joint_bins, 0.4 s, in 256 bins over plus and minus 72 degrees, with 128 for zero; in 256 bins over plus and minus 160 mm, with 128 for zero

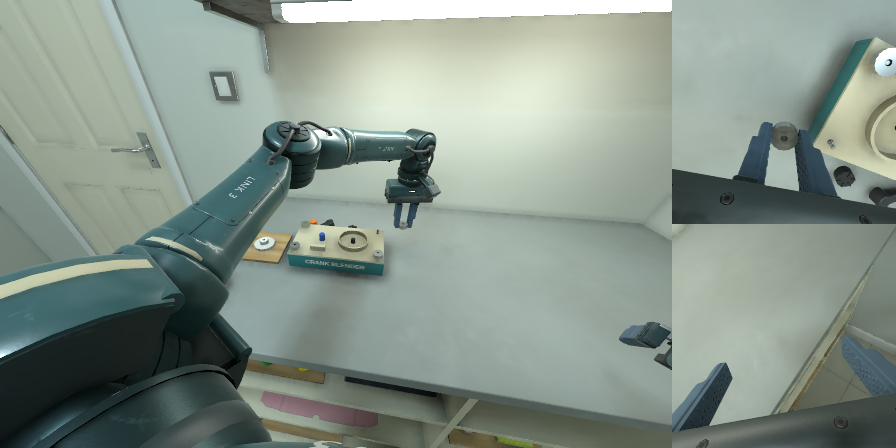R joints 93 52 -85 136 -129 98 -86, 451 -203 153, 69 -18 -70, -26 -96 -1, 110. L joints 104 23 -115 51 -68 83 63, 619 234 99, 1 -1 -100, -64 77 -1, 24. Torso joints 333. Base. Head 39 34. Camera 99 55 440, 65 52 -56, 62 -78 0

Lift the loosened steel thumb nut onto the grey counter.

128 128 128 128 128 128 128 255 117 127 133 126 120 123 51 1 128 128 128 128 128 128
